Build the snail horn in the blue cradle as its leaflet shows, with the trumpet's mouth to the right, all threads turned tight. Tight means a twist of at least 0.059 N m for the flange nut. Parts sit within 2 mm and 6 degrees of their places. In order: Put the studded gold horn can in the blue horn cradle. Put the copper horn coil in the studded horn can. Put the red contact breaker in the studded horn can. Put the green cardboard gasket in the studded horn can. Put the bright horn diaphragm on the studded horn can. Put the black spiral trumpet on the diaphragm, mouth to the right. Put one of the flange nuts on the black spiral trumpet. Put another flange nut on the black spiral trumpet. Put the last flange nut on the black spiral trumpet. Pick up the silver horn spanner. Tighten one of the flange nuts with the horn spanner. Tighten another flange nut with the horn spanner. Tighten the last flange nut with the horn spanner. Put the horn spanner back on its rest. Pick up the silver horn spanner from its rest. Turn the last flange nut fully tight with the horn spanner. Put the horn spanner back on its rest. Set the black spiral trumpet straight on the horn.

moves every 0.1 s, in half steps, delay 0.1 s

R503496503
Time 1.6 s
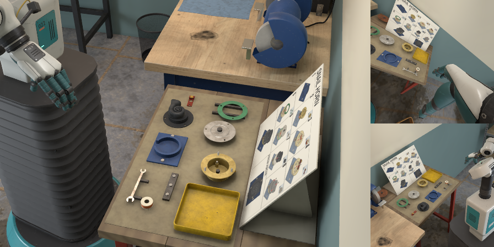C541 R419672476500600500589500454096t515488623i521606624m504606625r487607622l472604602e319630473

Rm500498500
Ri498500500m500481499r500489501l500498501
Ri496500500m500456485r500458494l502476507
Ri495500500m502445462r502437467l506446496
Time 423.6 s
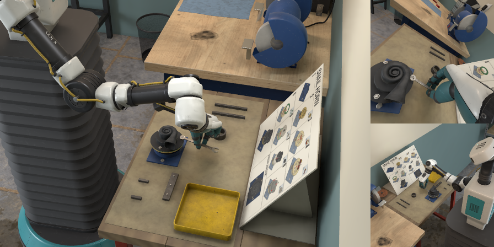C541 R508738502498600502554500584003t515537625i524555626m506555626r490543556l478542551e430695511

R483496472501564498500
R508496486501518498500
R533496509500464500500
R544498531499428502500
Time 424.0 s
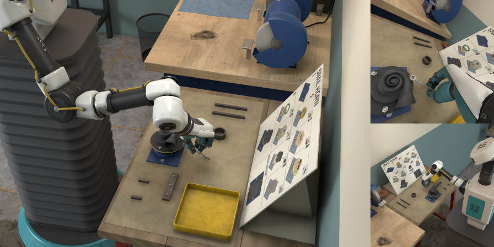C541 R507738497499600502576499566003t515537625i524554626m506555626r490543556l478542551e420701508

R543494550500408500500
R528494554500410500500
R515494558500414500500
R505494556498416499500
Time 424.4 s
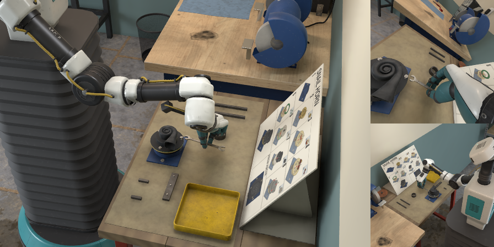C541 R514738506498600502528499596003t515537625i524554626m506556626r490543556l478542551e440686514

R495492554499418497500
R488494545500430500500
R489496528500460500500i499493497m499495497
R495494513500484500500
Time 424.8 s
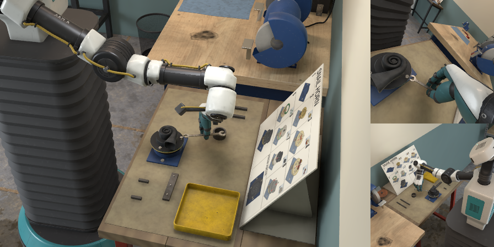C541 R513738514497600501486499599003t515537625i524554626m506556626r490543556l478542551e450675519

R495496502
hold
hold
R497498501499506497500
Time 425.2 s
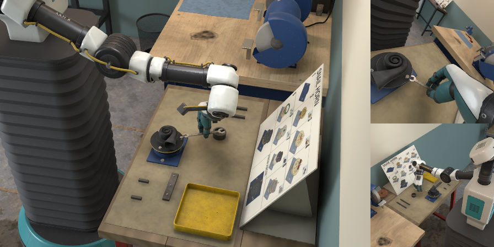C541 R513737514498600501482499598003t515537625i525554625m506556625r490543556l478542551e451673520

R496498500500510494500
R490498498
R488498497501504496500
R486498497
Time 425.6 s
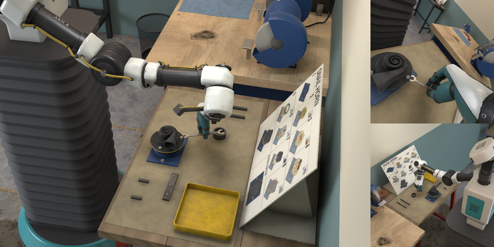C541 R512738514500600501487499599003t515537625i525554625m506556625r490543556l478542551e448679519

R484498496500502500500
R488496482500528500500
R494496467500562500500
R493498454500586500500
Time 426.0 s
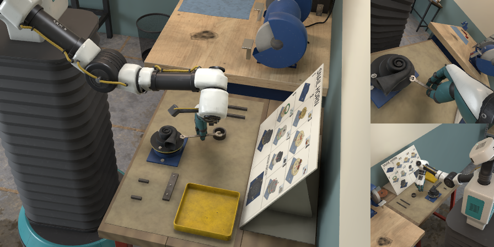C541 R511738510501600501504499600003t515537625i525554625m506556625r490543556l478542551e441687516

R489498452501594498500
R482498454501594498500
R474496457501596498500
R467496463500596500500
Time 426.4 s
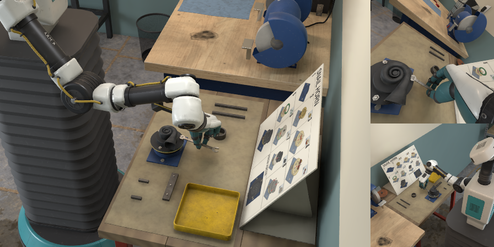C541 R509738502502600500554499584003t515537625i525554625m506556625r490543556l478542551e428697511

R463496470500594500500
R477496476500564500500
R501496481500524500500
R532494502500470500500
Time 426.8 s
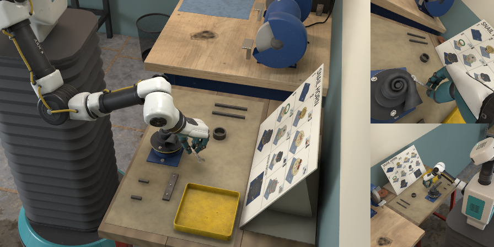C541 R504738496502600500588499547003t515537625i525554625m506555625r490543556l478542551e411706510

R549496524500426500500
R550496548500400500500
R539496559498394499500
R525494566498398499500
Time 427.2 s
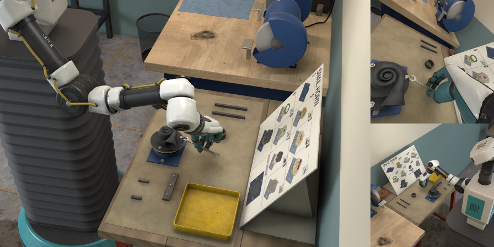C541 R512738502501600500551499586003t515537625i525554625m506555625r490543556l478542551e430695511

R509492562501406498500
R496492552500420500500
R493494534500448500500
hold
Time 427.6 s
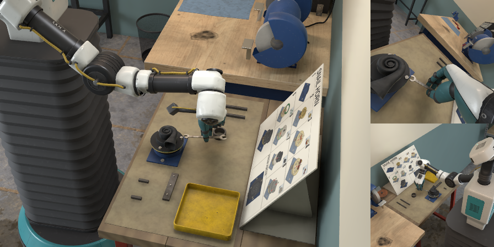C541 R513738512501600501501499600003t515537625i525554625m506556625r490543556l478542551e444682518

R497496503500496500500
R497496501500500500500
R497496501
hold
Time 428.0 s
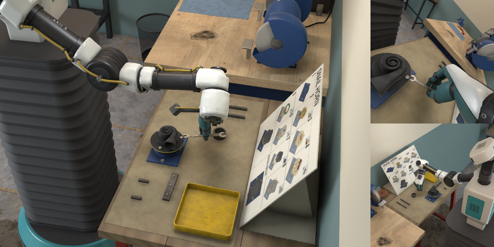C541 R513738512501600502498498600003t515537625i525554625m506556625r490543556l478542551e445682518

R495498502
R491500501498498499500
R486500498
R482498497
R484496487500518500500
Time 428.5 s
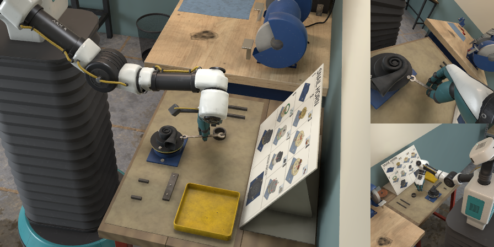C541 R512738512501600501498499600003t515537625i525554625m506556625r490543556l478542551e444683518

R489498470500554500500
R490496455500586500500
R483498450500600500500
R474496453501604498500
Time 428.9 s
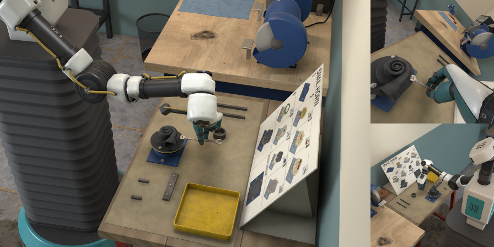C541 R510738506501600500526500597003t515537625i525554625m506555625r490543556l478542551e435692514

R465496458501604498500
R474496468501580498500
R496496477
R523494496500488500500
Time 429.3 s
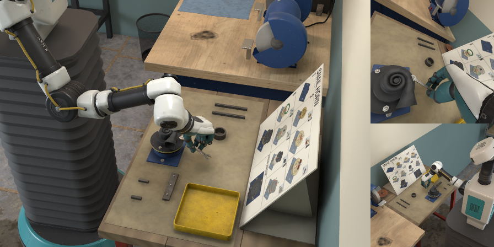C541 R505738498502600499579499562003t515537625i525554625m506555625r490543556l478542551e415704510

R541496521500440500500
R546496547500408500500
R536496560500398500500
R521494565498400499500
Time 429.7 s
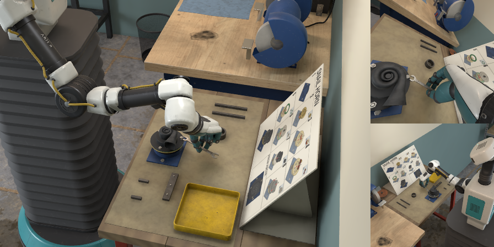C541 R511738500501600500559499580003t515537625i525554625m506555625r490543556l478542551e427697510

R505492562498406499500
R494492558498412499500
R488492545500432500500
R490496524500464500500
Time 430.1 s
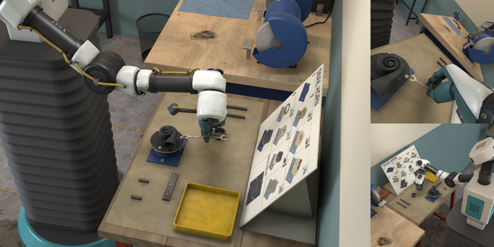C541 R514738511501600501501499600003t515537625i525554625m506555625r490543556l478542551e445682518

R495496507500488500500
hold
hold
R493498501499498502500
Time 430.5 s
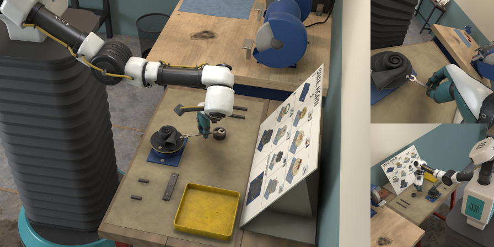C541 R513738514501600501485499599003t515537625i525554625m506555625r490543556l478542551e448678520

R488498502499496502500
R486498498
R483498493500504500500
R490498477500534500500
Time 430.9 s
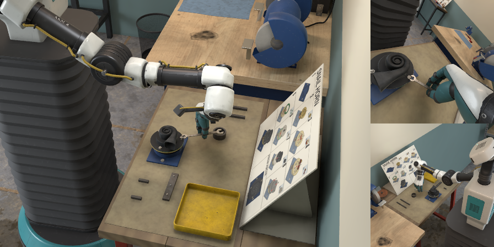C541 R512738514500600501483499599003t515537625i525554625m506555625r490543556l478542551e448679520

R495498464500568500500
R494496450500592500500
R487496452500596500500
R478496452500598500500
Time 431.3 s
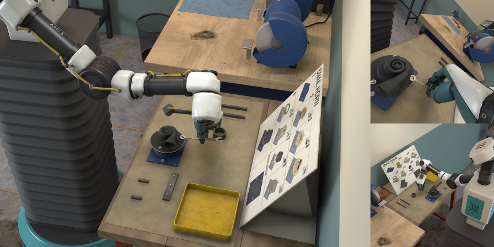C541 R510738506500600501526499597003t515537625i525554625m506555625r490543556l478542551e433693513

R473498459501598498500
R465498464501598498500
R463496470501590498500
R480496475500558500500
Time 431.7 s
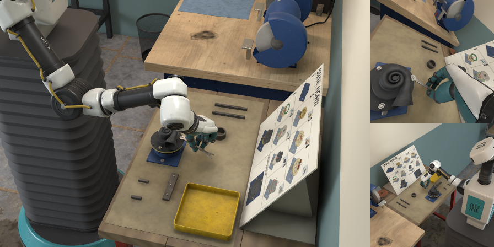C541 R506738499501600500573499568003t515537625i525554625m506555625r490543556l478542551e418702510

R507496483500516500500
R536496506500460500500i497492497m500495498
R551496529498418499500
R549494550498398499500
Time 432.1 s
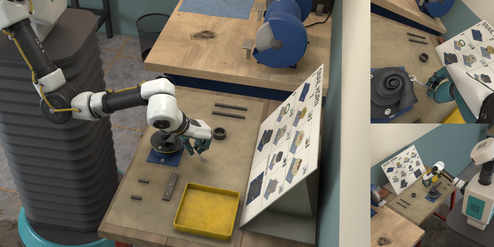C541 R506738495501600500584499555003t515537625i524554625m506555625r490543556l478542551e415704509

R536494560500396500500
R521494565500402500500
R506492561500410500500
R496494552500422500500
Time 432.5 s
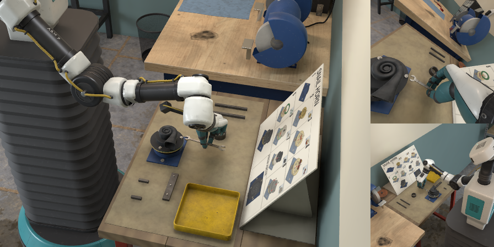C541 R514738507501600501525499597003t515537625i523554625m506555625r490543556l478542551e441686515

R492494531500452500500
hold
hold
hold
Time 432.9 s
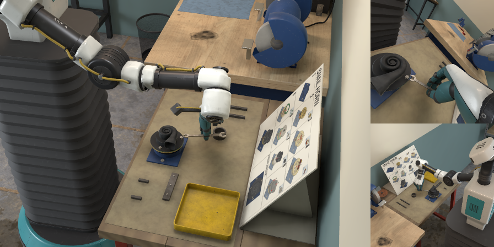C541 R513738512500600501497499600003t515537625i523554625m506555625r490543556l478542551e446680518

hold
R497496503499498497500
R496496505
R490498503t501513496i499493498
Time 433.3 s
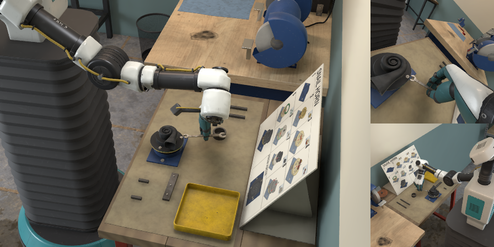C541 R513738512501600501497499600003t515537625i523554625m506555625r490543556l478542551e446681518

R487500501501500498500
R484500498
R483498493500506500500
R487498478500536500500
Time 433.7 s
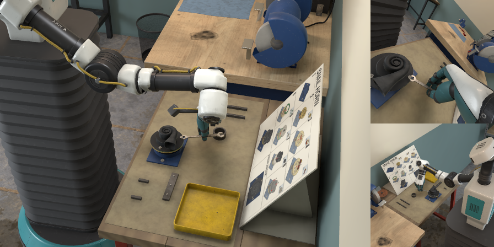C541 R512738512502600501496499600003t515537625i524554626m506556625r490543556l478542551e443684518

R492498462500572500500
R486498449500596500500
R479496451500602500500
R470496458500602500500
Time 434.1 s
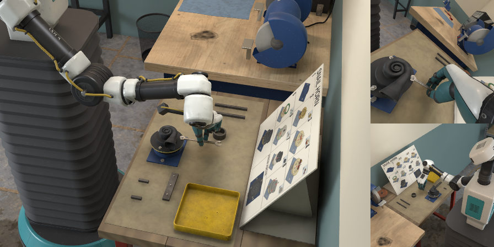C541 R510738505502600500533499594003t515537625i524555626m506556625r490543556l478542551e432694513

R467496463501598498500
R484494474501562498500
R509494484501518498500
R535494510498462499500
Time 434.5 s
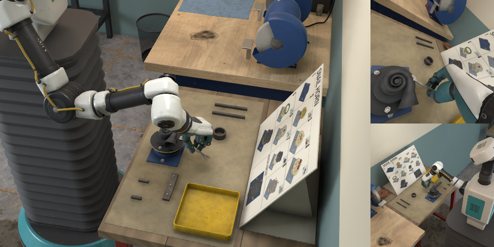C541 R505738497502600499581499559003t515537625i524555626m506556625r490543556l478542551e415704509

R545498533497422501500
R543494554500400500500
R527494562500398500500
R513494564500402500500
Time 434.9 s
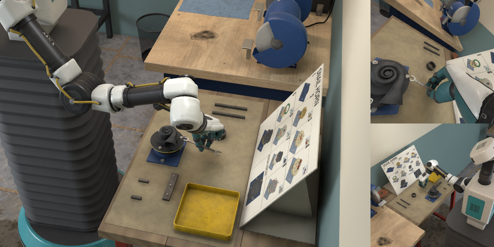C541 R512738502502600500551499586003t515537625i524554626m506556625r490543556l478542551e430695511

R499494562500408500500
R492492553500420500500
R488494534500448500500
hold
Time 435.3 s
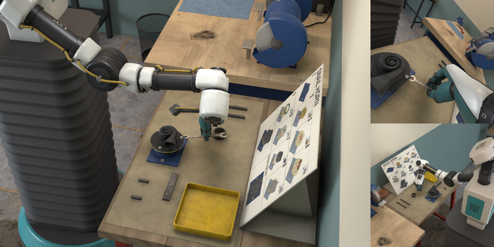C541 R513738513501600502494499600003t515537625i524554626m506556625r490543556l478542551e446681518

hold
hold
R498496499499502504500
R498498499500504506500
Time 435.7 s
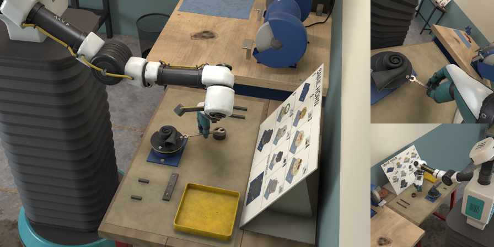C541 R513738514501600502484498599003t515537625i524554626m506556625r490543556l478542551e448678520

R496498500
R490500498
R484498496
R484498491500506500500
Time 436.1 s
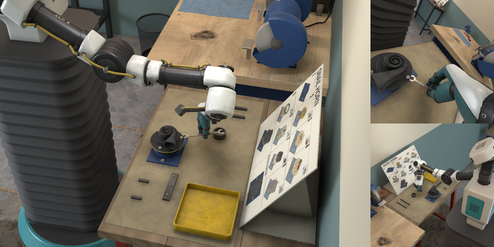C541 R512738514498600502486498599003t515537625i524554626m506556625r490543556l478542551e449676519

R489498480500534500500
R495496464500568500500
R492496451500590500500
R485496451502596501500
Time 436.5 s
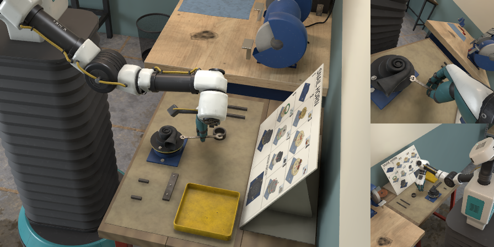C541 R511738510499600502505499600003t515537625i524554626m506556625r490543556l478542551e442685516

R477498454502596501500
R472498458500596500500
R465496464501596498500
R464496471501590498500
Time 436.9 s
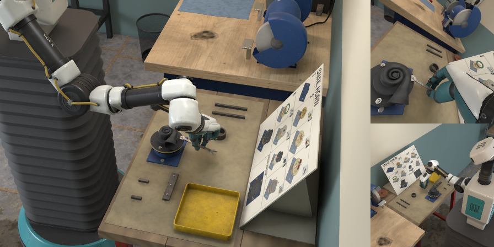C541 R508738501499600502562499578003t515537625i524555626m506555625r490543556l478542551e423699509

R482494475501558498500
R507494483500516500500
R535494505498462499500
R549498528497422501500
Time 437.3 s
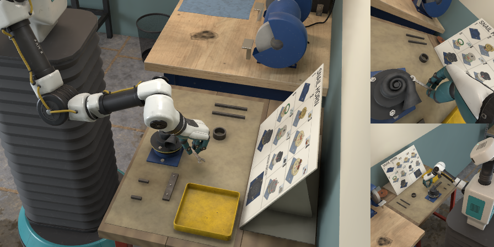C541 R504738495501600503588498548003t515537625i524555626m506555625r490543556l478542551e411705508

R548496547498402499500
R536494555500402500500
R524494559500406500500
R509492558500410500500
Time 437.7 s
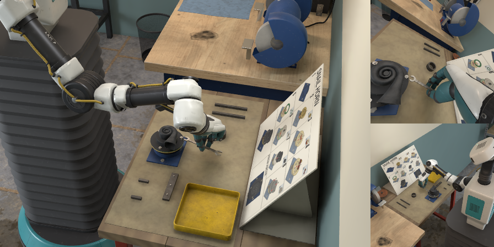C541 R513738503499600502544498590003t515537625i524554626m506556625r490543556l478542551e436689512

R497492555500418500500
R491494537500444500500
R494496521500472500500
R496496505
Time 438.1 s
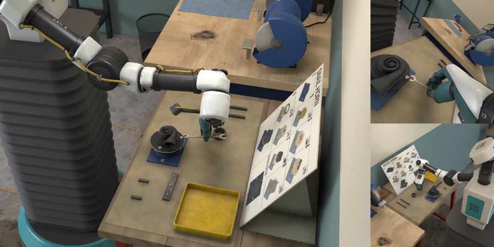C541 R513738512498600502501498600003t515537625i524554626m506556625r490543556l478542551e446680517

hold
hold
R493498501500498500500
R488500502499496497500
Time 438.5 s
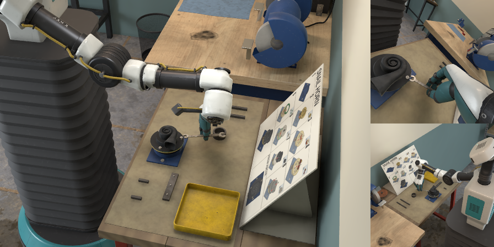C541 R513738512498600502497498600003t515537625i524554626m506556625r490543556l478542551e447678518

R483500500
R481498494500504500500
R486496477500538500500
R490498459500574500500
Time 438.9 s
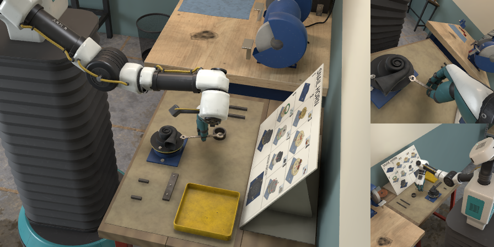C541 R511738511499600502498498600003t515537625i524554626m506556625r490543556l478542551e442684516

R486498449500598500500
R479496451502604501500
R469496455501604498500
R466496462501598498500
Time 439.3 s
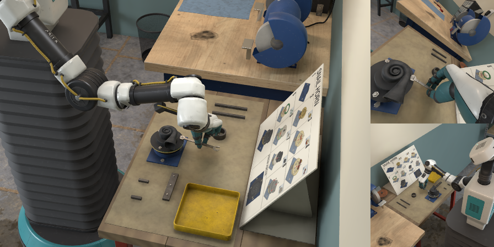C541 R509738503499600502548498587003t515537625i524555626m506555625r490543556l478542551e428696511

R483494472501564498500t502512496i498492497
R510494487500518500500
R534494507498464499500
R544496531497428501500
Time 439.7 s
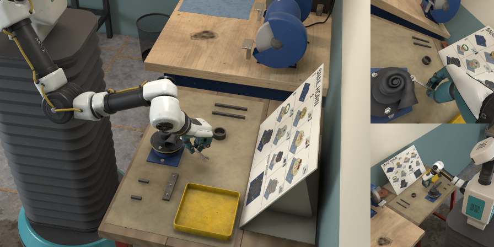C541 R506738497501600503581498559003t515537625i524555626m506555625r490543556l478542551e415703508

R541494549500408500500
R529494557500406500500
R517494561500408500500
R505494558500412500500
